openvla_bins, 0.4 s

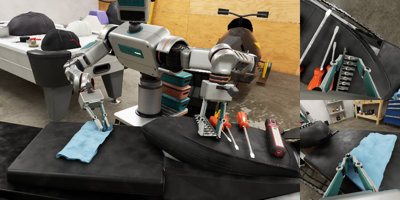R -201 111 1105, 46 76 -46, -83 18 -53, 18. L 219 111 936, -11 97 23, -98 -7 -18, 53. Camera 1340, 4 -92 -39

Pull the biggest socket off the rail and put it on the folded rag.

139 116 130 128 128 128 0 129 121 125 128 129 127 124
